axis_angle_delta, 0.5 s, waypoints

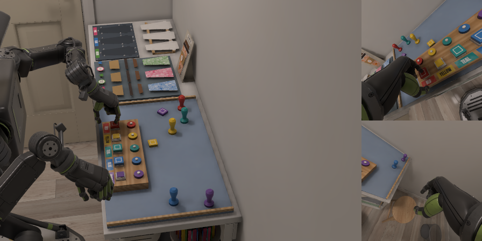R 323 -382 1029, 0 0 -100, 99 -13 0, 27, tips 15 18 124, 15 76 126, 6 43 74, -10 40 66, -22 39 59. L 372 136 876, -9 0 -100, -100 0 9, 27, tips 14 -18 125, 16 -77 127, 7 -43 74, -10 -40 66, -21 -39 59. Base. Camera 368 -1354 2046, 14 77 -62, 98 -17 1

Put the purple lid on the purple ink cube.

right position: 0.1 0.0 0.0; gripper: 2.6; thumb: 0.0 0.0 0.0; index: 0.1 0.0 0.0; middle: 0.0 0.0 -0.1; ring: 0.0 0.0 0.0; little: 0.0 0.0 0.0
left position: 16.5 7.3 -1.1; rotation: 0.04 -0.13 0.99 30.1; gripper: 2.7; thumb: 0.0 0.0 0.0; index: -0.1 0.2 0.0; middle: 0.0 0.0 0.0; ring: 0.0 0.0 0.0; little: 0.0 0.0 0.0
base: 0.0 0.0 0.0
